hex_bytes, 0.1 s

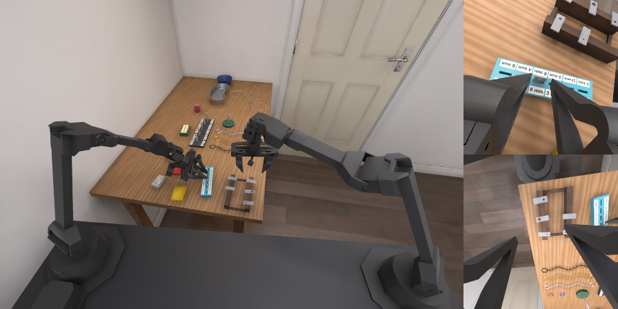R 74 541 472, 1 100 -1, -100 1 4, 66. L -118 689 569, 64 76 0, 0 0 -100, 27. Camera 730, 0 70 71, 100 0 0

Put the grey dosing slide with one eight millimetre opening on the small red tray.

800800800800800800000800800800800800800A2B
